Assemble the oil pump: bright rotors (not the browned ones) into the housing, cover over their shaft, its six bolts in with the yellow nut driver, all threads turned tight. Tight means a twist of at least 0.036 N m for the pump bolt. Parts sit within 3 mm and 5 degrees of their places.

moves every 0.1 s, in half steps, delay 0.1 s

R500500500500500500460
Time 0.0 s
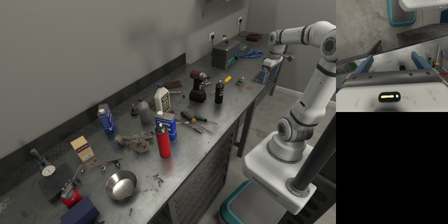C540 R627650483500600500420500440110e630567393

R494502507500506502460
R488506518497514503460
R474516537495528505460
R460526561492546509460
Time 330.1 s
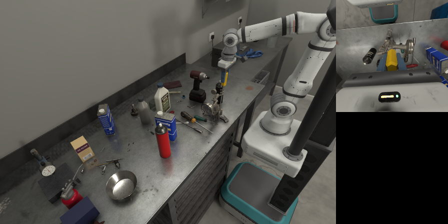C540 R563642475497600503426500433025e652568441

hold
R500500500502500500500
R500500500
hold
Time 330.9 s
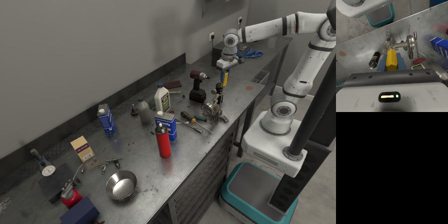C540 R563642475497600504416499446025e652568441

R500498502500542502500
R500498498502540502500
R500498498502538502500
R497498503500526500500
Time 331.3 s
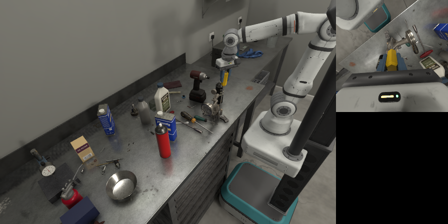C540 R563642475496600504404498471025e652568441

R497498503500512500500
hold
hold
hold
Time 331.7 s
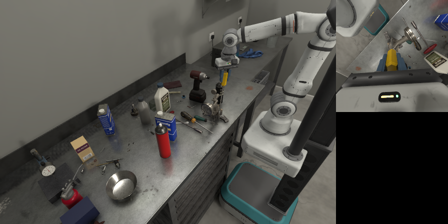C540 R563642475497600503402498482025e651568441

hold
R500498500502496500500
R500498500502490500500
R502492500502486500500
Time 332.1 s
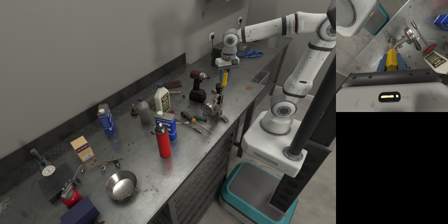C540 R563642475497600504402498479025e651568441

R502488500502486500500
R502488500
R500494500500496500500
hold
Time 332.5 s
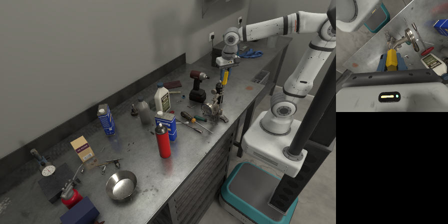C540 R563640475496600504404498473025e652568441

R500500500
hold
R502498498500488500500
R502496498500466498500
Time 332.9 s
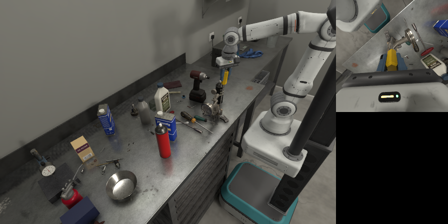C540 R563640475496600504404498472025e652568441

R508496502500438498500
R508494502503408497500
R512494502505390497500
R513494507505386497500
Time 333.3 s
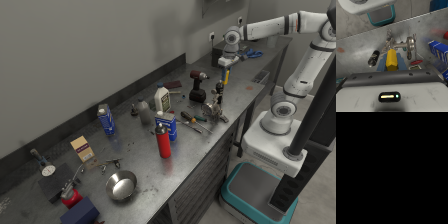C540 R564639475496600503428500430025e653569440

R514496513503386497500
R513496517503386497500
R511498515505384497500
R509500514505386497500
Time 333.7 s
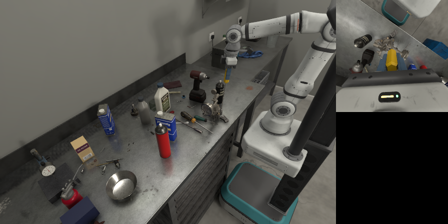C540 R567638478496600502500502400025e654569439

R507500514505386497500
R511500517504386499500
R511500517504386499500
R513500517504386499500
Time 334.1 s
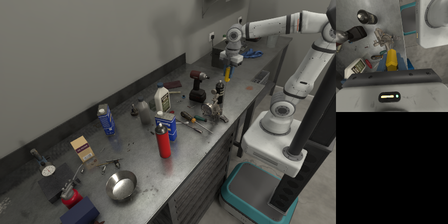C540 R569639481495600502571505430025e654569438

R507502516505390497500
R503504515505398497500
R504504509504422499500
R500504508502456500500
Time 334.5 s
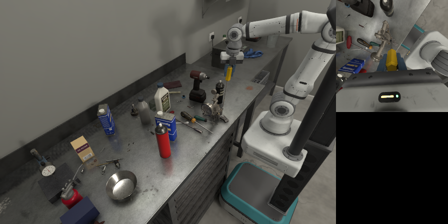C540 R571639484496600502600504501025e654569437

R498504502502482500500
hold
hold
hold
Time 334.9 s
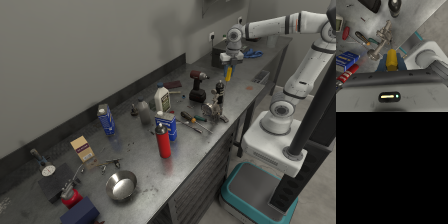C540 R570640484495600502600504509025e653569437

R499498504498500500500
hold
hold
hold
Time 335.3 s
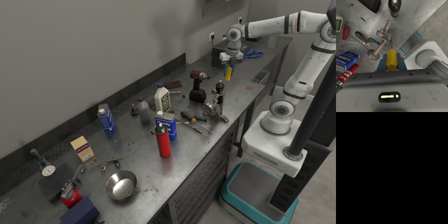C540 R570640485496600501600504509025e653569437

hold
R500500500500504500500
R498502500500508500500
R496502499
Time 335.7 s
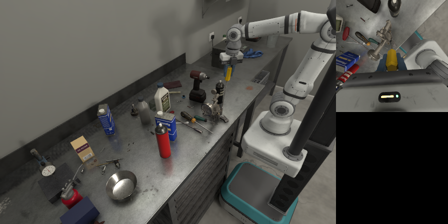C540 R570640485496600502600504506025e653569437

R496502501
R493500503
R493502503
R498504500
